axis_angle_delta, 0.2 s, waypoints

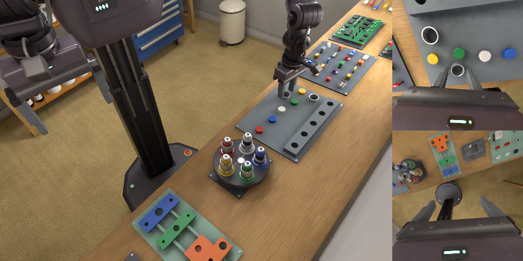R 393 -204 1258, 0 0 -100, 0 -100 0, 110. L 334 446 886, 0 0 -100, 3 -100 0, 44. Base. Camera 813 -184 1581, -58 29 -76, 55 83 -10

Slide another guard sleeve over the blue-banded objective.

right position: 0.1 0.0 0.0; rotation: 0.74 -0.67 0.07 0.1
left position: 0.1 0.0 -1.3; rotation: 0.69 -0.73 0.01 0.4
base: 0.0 0.0 0.0
